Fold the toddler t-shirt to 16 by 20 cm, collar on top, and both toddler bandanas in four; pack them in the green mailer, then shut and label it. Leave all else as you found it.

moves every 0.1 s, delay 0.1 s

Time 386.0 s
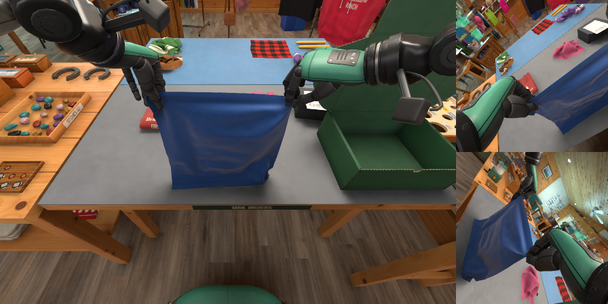C549 R537558339481591537414466539000t514543624i519552626m504550626r487547622l472549609e627526253 L468559340508600499493499400000t516457625i523449626m505451625r488453622l472451609e388525271 E500543

R501521527 L499520527
R501521527 L499520527
R500520526 L499520527
R500520526 L499520526
R501520524 L500519524
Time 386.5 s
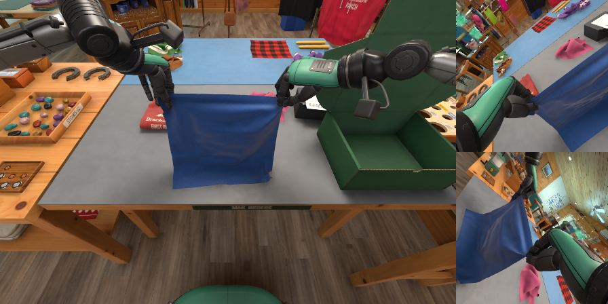C549 R537568353481591537414466539000t514543624i519552626m504550626r487547622l472549609e623528263 L467569353508600499493499400000t516457625i523449626m505451625r488453622l472451609e392529277 E500543

R501519523500501500500 L500519522
R501518521 L500517521
R501516519500502499500 L499516519501500501500
R500515517500503499500e492500512 L499515518501500502500e509501508
R500515516500504499500 L500514517501500502500
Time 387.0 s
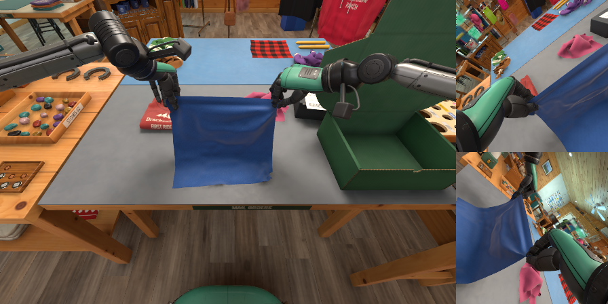C549 R537576361482591537415467541000t514543624i519552626m504550626r487547622l472549609e619531270 L467577361507600499493500400000t516457625i523449626m505451625r488453622l472451609e397532281 E500543

R500513516500504499500 L500513516501500502500
R501514514500504499500 L500513514500500502500
R501512513500503499500 L499512513500500502500
R501511512500503499500 L500511512501500502500
R500510512500503499500 L500510511501500502500
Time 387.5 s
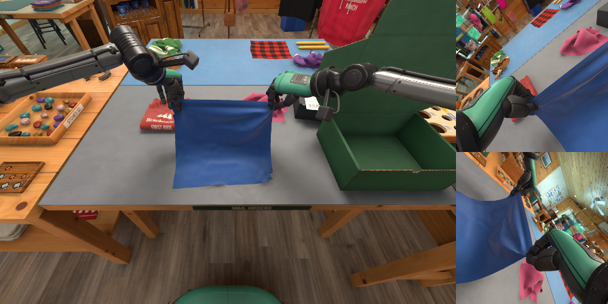C549 R537582369485592537417468546000t515543624i519552626m504550626r487547622l472549609e615532275 L467583369504600499493500400000t516457625i523449626m505451625r488453622l472451609e401534285 E500543

R501510510500503499500 L500509510501500502500
R501509509 L499509510
R501508508500503499500 L500508508500500502500
R500507507 L500507507
R501506506500502500500 L499506506
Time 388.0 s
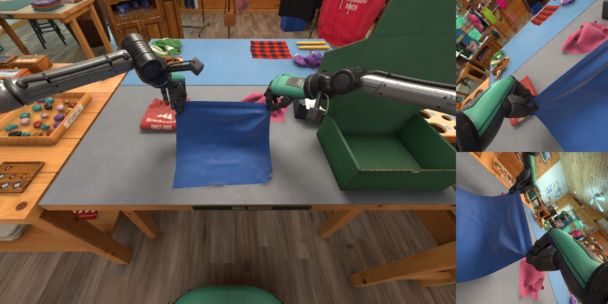C549 R537586373488592538419469549000t515543624i519552626m504550626r487547622l472549609e612533278 L468587373501600500493500400000t516457625i523449626m505452625r488453622l472451609e405536288 E500543

R501504504 L499504504501500501500
hold
hold
R501500500
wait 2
R501504498500500499500 L499504498501499500500
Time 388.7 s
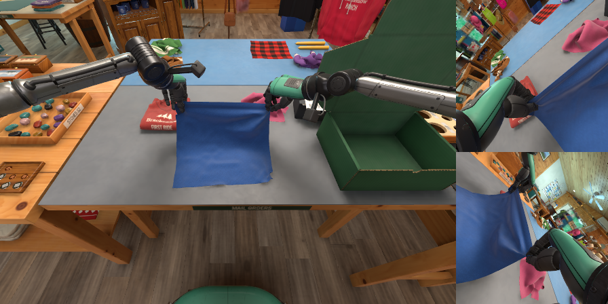C549 R537587374488592538419469550000t515543624i519552626m504550626r487547622l472549609e612534279 L468588374500600500493500400000t516457625i523449626m505452625r488453622l472451609e405536288 E500543

R501508496500499498500 L500508495503499500500
R501511494500498497500 L500511493504499500500
R500510493500498497500 L500510491504499499500
R500508491500499497500 L500509489504499499500
R500506488500499498500e503495498 L500507487505499500500
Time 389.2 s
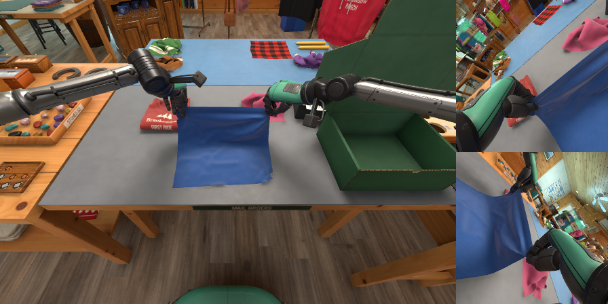C549 R537591372490592537417472548000t515543624i519552626m504550626r487547622l472549609e612535278 L468593371501600505495505400000t516457625i523449626m505452625r488453622l472451609e402539285 E500543

R501505485500499498500 L500505484505499500500e489501491
R500504482501499498500 L500504481505499500500e488500490
R500503480501500498500 L500501479505499500500
R500503478501500498500 L500503477504500500500
R500504477500499498500 L500503476504500499500
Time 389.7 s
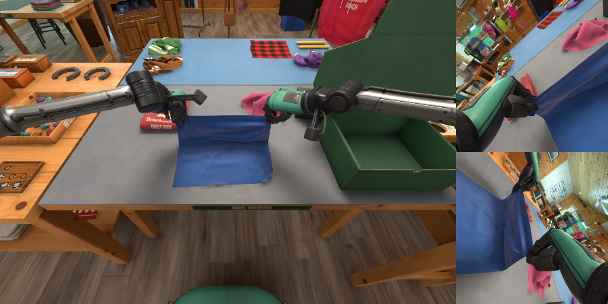C549 R537593363493592539415474547000t515543624i519552626m504550626r487547622l472549609e616532274 L468594363500599514496514401000t516457625i523449626m505452625r488453622l472451609e397539280 E500543

R500504477501499498500 L500503476505499499500
R500506478501499498500 L500505476505499500500
R500507479501499498500 L500506477505499500500
R500509480 L500509478505499500500m500506497
R500511480500500498500 L500510479505499500500
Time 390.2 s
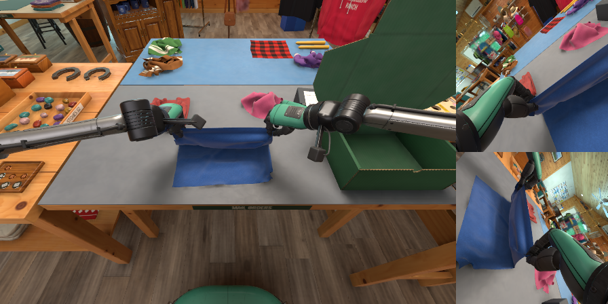C549 R537596352495591540414476544000t514543624i519552626m504550626r487547622l472549609e620534268 L468597351501597523497523403000t516457625i523449626m505452625r488453622l472451609e392542274 E500543

R500513480501499498500 L499513479504499500500e495505491
R500514481501499498500 L500514479504499500500e496505492
R500514482501499498500 L500514480505499500500e497507493
R500514483 L500515480505499500500
R500513483501499498500 L500514482504499500500
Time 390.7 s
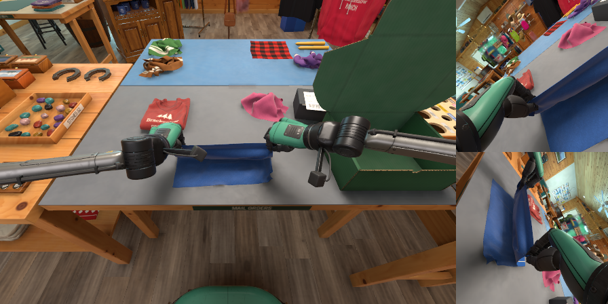C549 R537604342498591542412478543000t514543624i519552626m504550626r487547622l472549609e622538263 L468604340500595532499532405000t516457625i523449626m504452625r488453622l472451609e390546270 E500543

R500512483501499498500 L500513483504499500500
R500512484501500498500 L500512483503499500500
R500512485500500498500 L499512483503500500500
R500512486500500498500 L499512485503500500500
R499510487501499498500 L499512486
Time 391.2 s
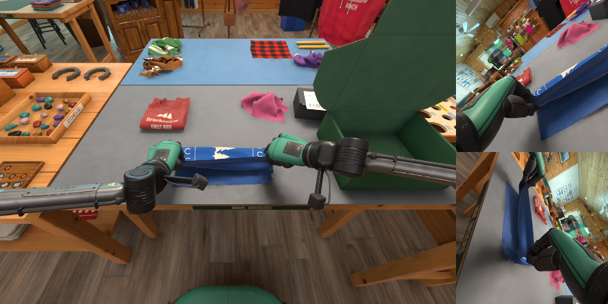C549 R537610334501591542411481542000t514543624i519552626m504550626r487547622l472549609e624541260 L468610332500593537500537407000t516457625i523449626m504452625r488453622l472451609e389550267 E500543

R500509488 L500510488502500500500
R500509489500500499500 L500509489502500500500
R500508491500500499500 L500508490502500500500
R500507493 L500507491502500500500
R500504495500500499500 L500504495
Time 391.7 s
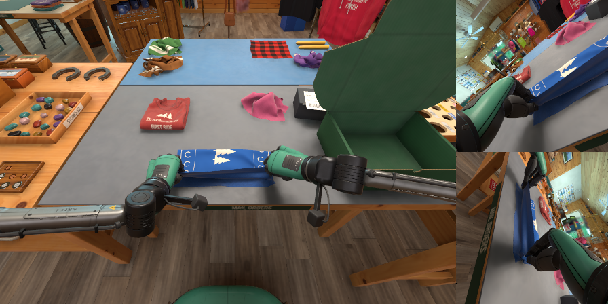C549 R537614329502590543411482541000t514543624i519552626m504550626r487547622l472549609e624543258 L468615327500591541500541409000t516457625i523449626m504452625r488453622l472451609e389553265 E500543

hold
hold
hold
R501495502501500500500 L500494502499500500500
R501489504501500501500 L500489505498500500500e499491504
R501485506501500501500 L500485507497500500500
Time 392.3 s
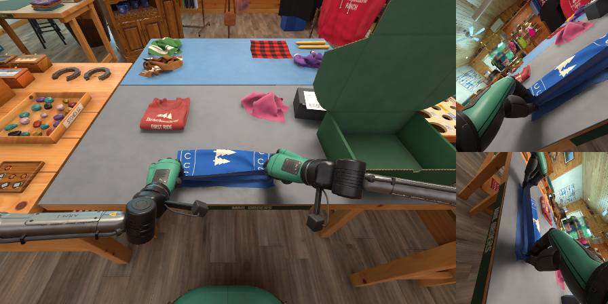C549 R537614329502590544411482541000t514543624i519552626m504550626r487547622l472549609e624543257 L468614327500592540500540408000t516457625i523449626m504452625r488453622l472451609e389553265 E500543

R500483508502500501500 L499484509497500500500
R500482509502500501500 L499483510497500500500
R501480510502500502500 L500482512496500500500
R501480512502499502500 L500481514496500500500
R501480514502499502500 L500481515496500500500
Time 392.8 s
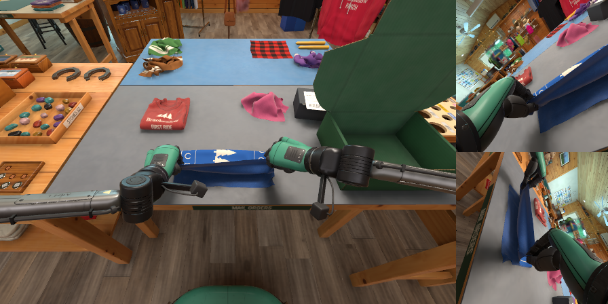C549 R537605334500589546411479540000t514543624i519552626m504550626r487547622l472549609e625540257 L468606332500594535501535406000t516457625i523449626m504452625r488453622l472451609e388548267 E500543

R501480516502500502500 L500481517496501500500
R501480517503500502500e499490505 L499480519495501500500
R501479519503499502500 L499481521495501500500
R501479521502499502500 L499480523495501500500
R501480523502499502500 L499481525495501500500
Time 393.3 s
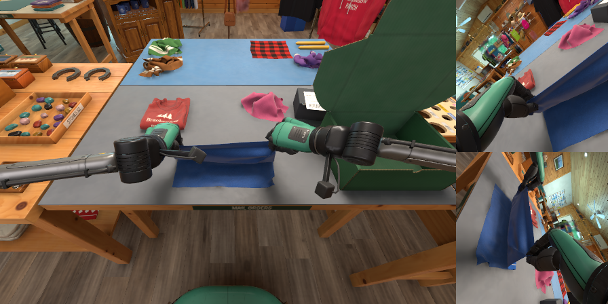C549 R537594343496586550411474538000t514543624i519552626m504550626r487547622l472549609e624535260 L468597341500596527499527404000t516457625i523449626m504452625r488453622l472451609e390543271 E500543

R501481524502499502500 L499483526495502500500e506487511
R501484525503499502500 L499487526495502500500
R501488525 L499490526495501500500
R501493525502500502500 L499494526494501500500
R501497526502500502500 L499497527494501500500
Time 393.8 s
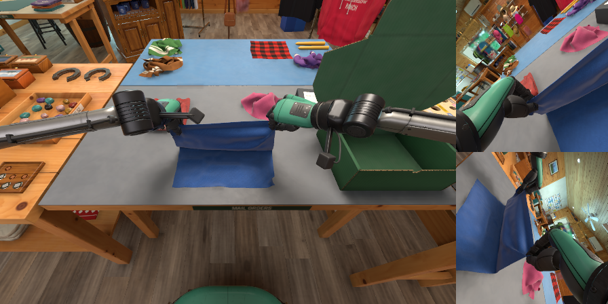C549 R537586356492584553412469536000t514543624i519552626m504550626r487547622l472549609e621531267 L468590355500599517497517401000t516457625i523449626m504452625r488453622l472451609e394539277 E500543

R501501525503499502500 L499500526494501500500
R501501524503499502500 L499501525494501500500
R502501523502499502500 L499501524495501500500
R502500523502500502500 L499501523495501500500
R501501521502500501500 L499502521495501501500e513496512
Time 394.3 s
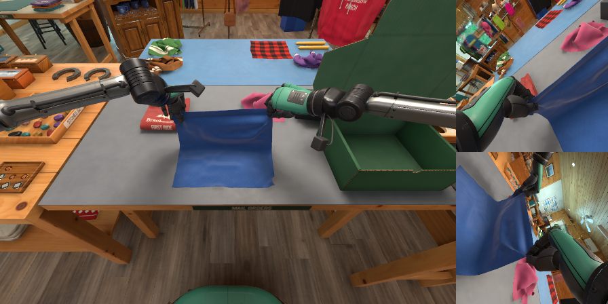C549 R537586369488582556412465533000t514543624i519552626m504550626r487547622l472549609e616530274 L468590367501600506495506400000t516457625i523449626m504452625r488453622l472451609e400538284 E500543

R501503519502500501500 L499502520496501501500
R502503517502499501500 L499502517497501501500
R502502514 L499502514497501500500
R501501508501500501500 L498502508
hold
